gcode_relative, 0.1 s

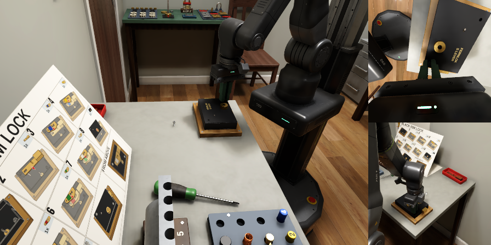R 365 -89 60, 0 0 -100, 98 -20 0, 8. Base. Camera 942 434 489, -50 -65 -58, -81 59 3

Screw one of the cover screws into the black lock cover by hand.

G91 G1 X0.4 Y0.8 Z0.0 A0.0 B0.0 C-12.8 S5.3
